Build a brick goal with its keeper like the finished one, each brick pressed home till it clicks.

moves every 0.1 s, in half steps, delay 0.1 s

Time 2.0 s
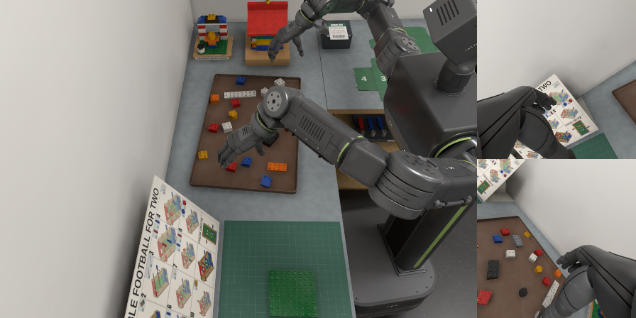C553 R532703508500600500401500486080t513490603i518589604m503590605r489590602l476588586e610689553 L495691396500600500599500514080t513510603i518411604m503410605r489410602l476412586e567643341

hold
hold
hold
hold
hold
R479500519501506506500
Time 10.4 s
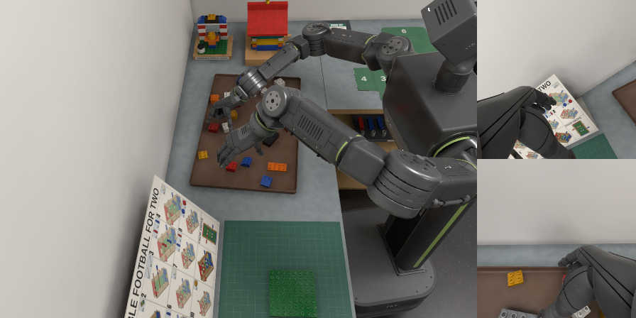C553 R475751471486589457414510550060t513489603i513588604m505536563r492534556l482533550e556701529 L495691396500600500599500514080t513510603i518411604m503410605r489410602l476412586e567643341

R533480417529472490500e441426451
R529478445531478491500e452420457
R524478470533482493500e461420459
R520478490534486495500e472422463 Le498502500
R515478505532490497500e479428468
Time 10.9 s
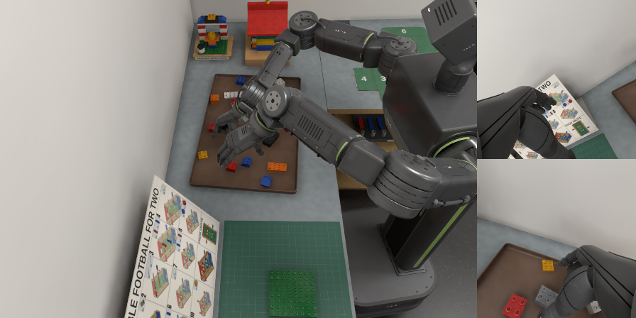C553 R481747457498597474407508536060t513489603i513588604m505536563r492534556l482533550e547688521 L495691396500600500599500514080t513510603i518411604m503410605r489410602l476412586e567643341

R513478514528494498500e486434472
R508480519524498499500e491444477
R506482519520500500500e494456481
R504484518516500499500e497466486
R504488511512500499500e498478490
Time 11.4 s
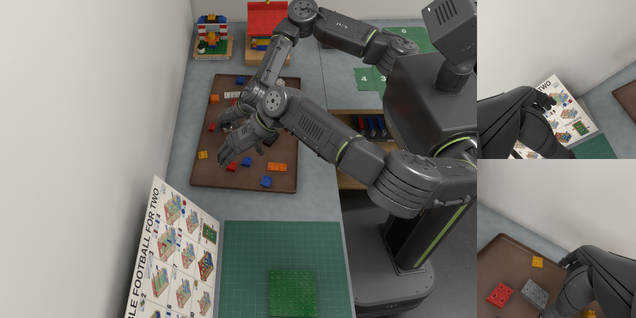C553 R483743461500600495406501533060t513489603i513588604m505536563r492534556l482533550e544674516 L495691396500600500599500514080t513510603i518411604m503410605r489410602l476412586e567643341

R504494507
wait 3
R502498498
hold
hold
R502498498
hold
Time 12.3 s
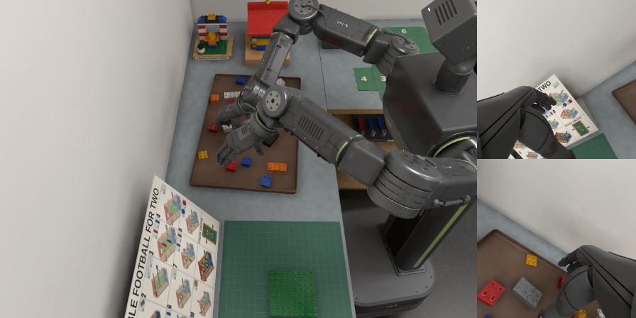C553 R483742462500600500406500533060t513489603i513588604m505536563r492534556l482533550e544671515 L495691396500600500599500514080t513510603i518411604m503410605r489410602l476412586e567643341

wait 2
L514510468498500500500
L527524437496502501500
L537536406494504499500
L542540391494504499500
L545544386491504498500
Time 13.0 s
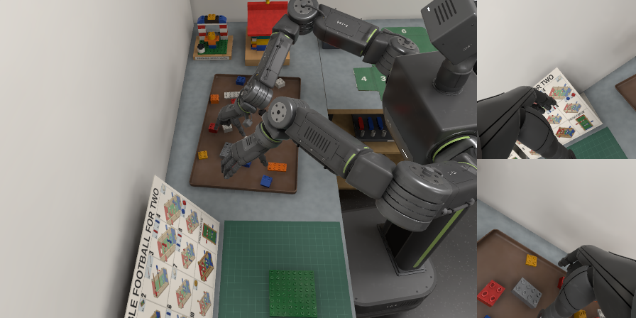C553 R483742462500600500406500533060t513489603i513588604m505536563r492534556l482533550e544671515 L498694388500600498599501513080t513510603i518411604m503410605r489410602l476412586e571644333

L546548388491504498500
L545552392489504498500e558536426
L543560395490504500500e559538432
L540568399490504500500
L539576404492504500500
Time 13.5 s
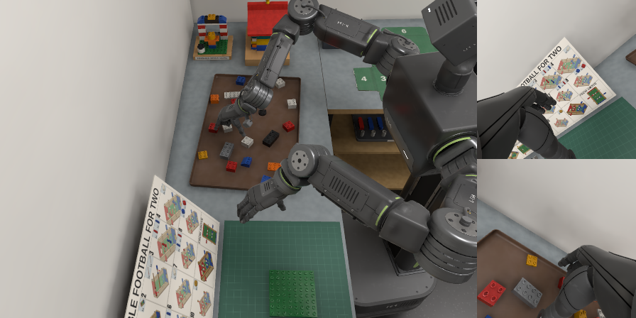C553 R483742462500600500406500533060t513489603i513588604m505536563r492534556l482533550e544671515 L508706363500600491599501510080t513510603i518411604m503410605r489410602l476412586e584652315

L537586412491506498500
L533592417489506498500e543570454
L533598423490504500500e542580458
L531600426490504500500e545580462
L531600426492504500500e545570470
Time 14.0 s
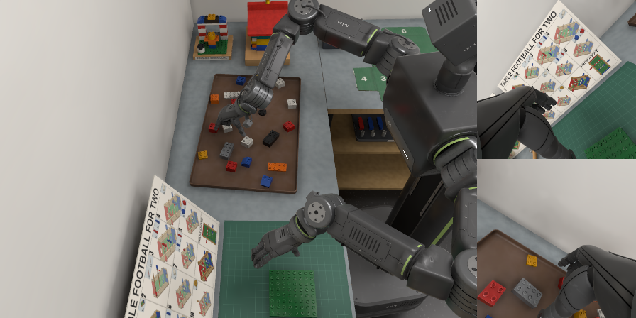C553 R483742462500600500406500533060t513489603i513588604m505536563r492534556l482533550e544671515 L516727341500599484600501506080t513510603i518411604m503410605r489410602l476412586e598670301

L530600428492504500500e542566477
L530600428490504500500
L530600428490504500500
L529596433490504502500
L527588437492504502500
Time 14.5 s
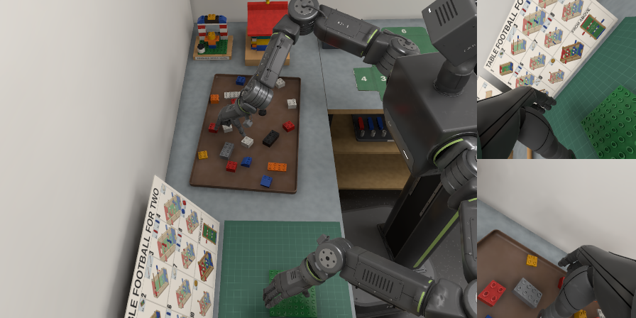C553 R483742462500600500406500533060t513489603i513588604m505536563r492534556l482533550e544671515 L522750324499597477600501502080t513510603i518411604m503410605r489410602l476412586e607682297

L522570450
L517548464
R500500502 L510526481
hold
hold
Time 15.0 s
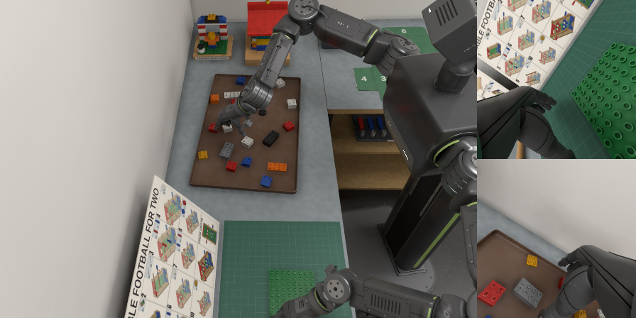C553 R483742462500600500406500533060t513489603i513588604m505536563r492534556l482533550e544671515 L526763315498597475600502501080t513510603i518411604m503410605r489410602l476412586e610685296

hold
hold
hold
hold
L502496502
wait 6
R502528502t500503501i500497501 L499516506e478494503
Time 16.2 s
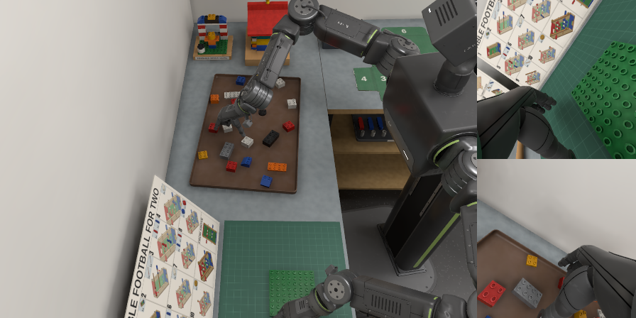C553 R483742462500600500406500533060t513489603i513588604m505536563r492534556l482533550e544671515 L526763315498597475600502501080t513510603i518411604m503410605r489410602l476412586e610685296

R502556502t500508501i500492501 L498532511e469498509
R500576502t500511501i500488501 L496540511e465504509
R500576502498502500500t500512500i500490500 L498536511e469510509
R503564503t500511500i500494499 L502522520
R504546501t500505500i500500499 L503508534
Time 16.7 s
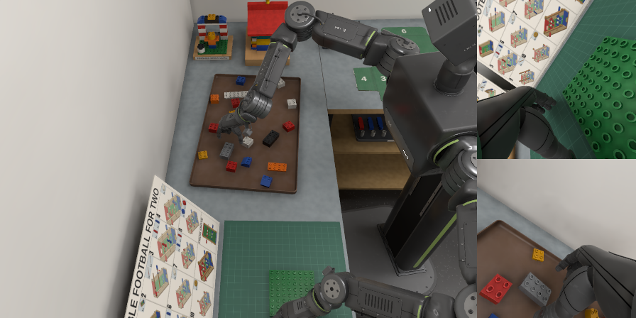C553 R483755462500600500406500534040t513502604i513574606m505536563r492534556l482533550e541678513 L525770317498597474600502501080t513510603i518411604m503410605r489410602l476412586e604686298

R502526502t500504500i500497500 L505500554
Rt500506500i500496500m500500499 L505498573
Rt501522497i501480498m500500498r500500498l500500498 L506500587
Rt500501500i500499500m500500499r500500499l500500499 L506500595
Rm500500501 L506498597
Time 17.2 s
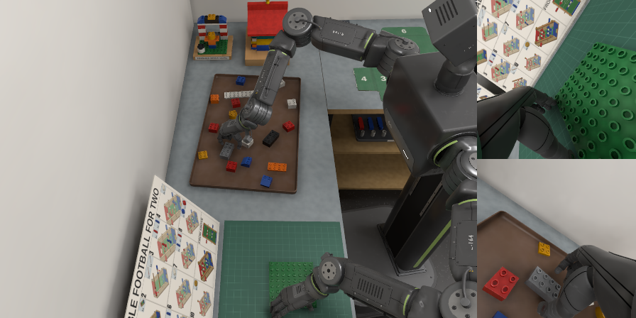C553 R483760462500600500406500534019t513518604i513562605m505536562r492534555l482533549e541680512 L526770331498597474600502501080t512510603i517411604m503410605r489410602l476412586e597688300

R502498502t499489501i499509500m500500501r500500501l500500501 L507498599e433504531
L507498599
L507498599
L506498595
L506498587
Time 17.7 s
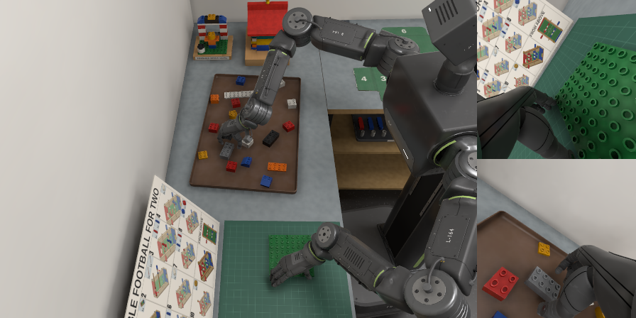C553 R483760462500600500406500534032t513508605i513570605m505536562r492534555l482533550e541680512 L527770350498597474600502501080t512510603i517411604m503410605r489410602l476412586e585689306

L507500570
L505498550
L503492522
L502482500502502500500
L498468488509510502500
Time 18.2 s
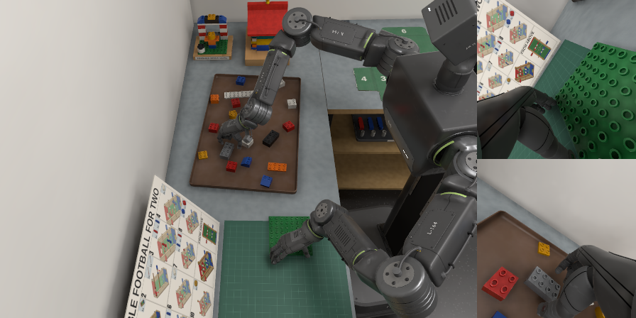C553 R483760462500600499406500534033t513508605i513570605m505536562r492534556l482533550e541680512 L527769365498597474600502501080t512510603i518411604m503410605r489410602l476412586e576691313

L496460489515518505500
L488460490524528507500
L482466492530534506500
L476472491536540505500
L471478488538540504500
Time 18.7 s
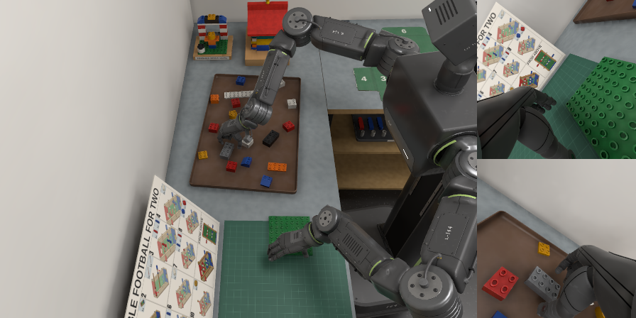C553 R483760462500600499406500534033t513508605i513570605m505536562r492534556l482533550e541680512 L524762363492599490598506483080t513510603i518411604m503410605r489410602l476412586e588686304

L469484488537540502500
L467488489537540502500e502460502
L470490492531532502500
L470488492524522505500e466442522
L476490495519516502500e457448530
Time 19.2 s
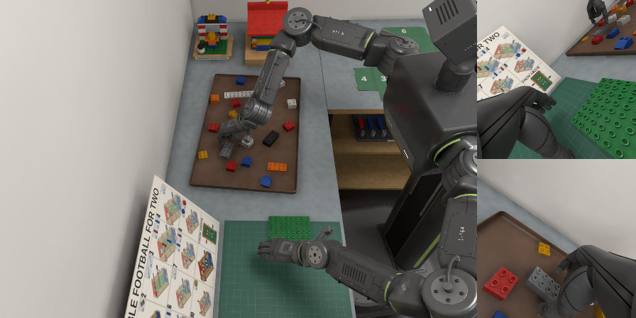C553 R483760462500600500406500534033t513508605i513570605m505536562r492534556l482533550e541680512 L517759362492598519590515459080t513510603i518411604m503410605r489410602l476412586e589678304

L487494495516516499500e465460526
L487494495517520494500e470482521
L480496492523528493500
L471498490529536490500
L463498489532538489500
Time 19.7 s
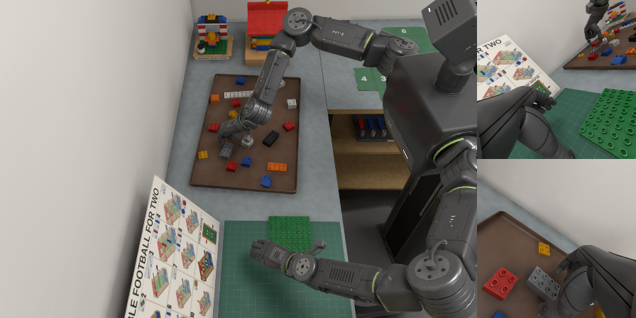C553 R483760462500600500406500534033t513508605i513570605m505536562r492534556l482533550e541680512 L513758361498594535582521447080t513510603i518411604m503410605r489410602l476412586e581674309

L459498490534540489500
L457496491532536487500
L460496492526532488500
L460494494517520494500
L466496495
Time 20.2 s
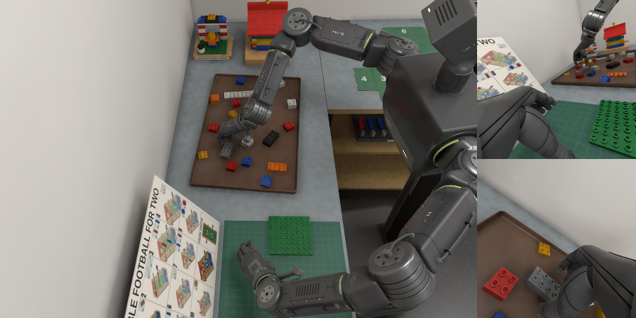C553 R483760462500600500406500534033t513508605i513570605m505536562r492534556l482533550e541680512 L505757359518583552569528433080t513510603i518411604m503410605r489410602l476412586e570683318

L479496498
hold
L500498500
hold
hold
hold
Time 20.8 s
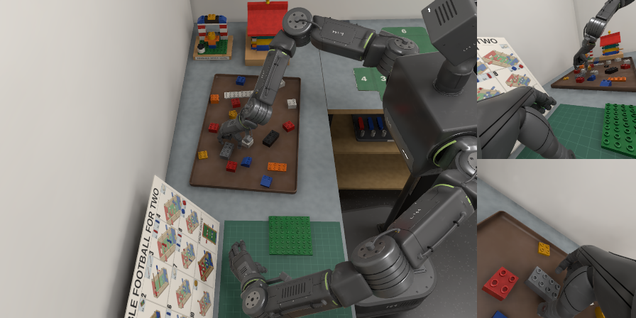C553 R483760462500600500406500534033t513508605i513570605m505536562r492534556l482533550e541680512 L500757358520581555566530431080t513510603i518411604m503410605r489410602l476412586e565688323

hold
R503500503 L502498500
hold
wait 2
R489518506t500502500i500498500 L504498499
R477536509t500505500i500494500
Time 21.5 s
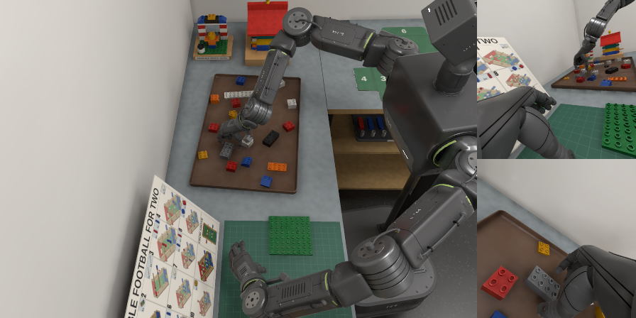C553 R483760463500600499406500534033t513508605i513570605m505536562r492534556l482533550e541681512 L500757358520581555566530431080t513510603i518411604m503410605r489410602l476412586e565688323

R477546509t500505500
R487542505t500505500i500495500e490522480
R495528503t500504500i500495500
Rt500504500
Rt500504500i500495500
